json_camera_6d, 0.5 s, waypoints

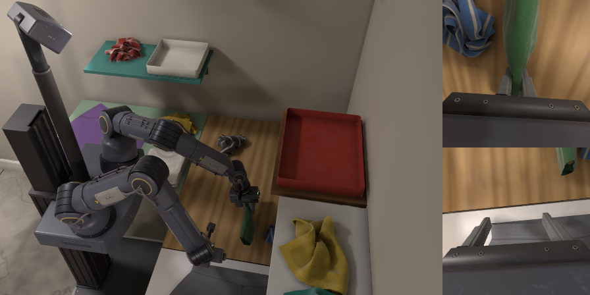R -37 386 1488, 13 28 95, 98 14 -17, 91. L 116 252 1651, 27 73 63, -94 5 35, 13. Base. Camera 2154, -2 -71 -70
{"right": {"position": [-0.037, 0.386, 1.488], "rotation": [0.177, -0.951, 0.255, 0.976, 0.136, -0.171], "gripper": 0.091}, "left": {"position": [0.116, 0.252, 1.651], "rotation": [-0.222, 0.685, -0.694, -0.936, 0.051, 0.349], "gripper": 0.013}, "base": [0.000, 0.000, 0.000]}

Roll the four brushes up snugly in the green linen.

{"right": {"position": [-0.037, 0.386, 1.488], "rotation": [0.179, -0.950, 0.256, 0.975, 0.137, -0.172], "gripper": 0.091}, "left": {"position": [0.092, 0.249, 1.652], "rotation": [-0.222, 0.687, -0.691, -0.888, 0.149, 0.434], "gripper": 0.007}, "base": [0.000, 0.000, 0.000]}
